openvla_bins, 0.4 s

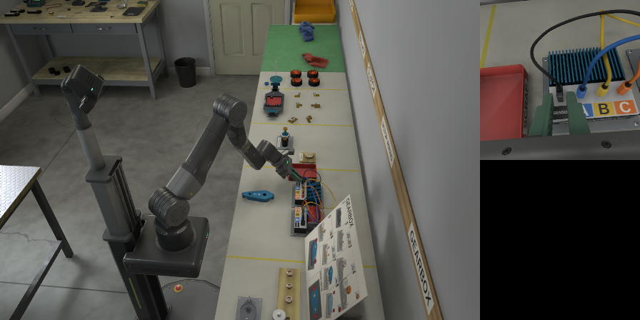R 278 85 1894, 73 59 35, -13 63 -77, 16. Base. Camera 1350, -5 -77 -63

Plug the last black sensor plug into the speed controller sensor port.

99 86 98 128 128 128 36 128 128 128
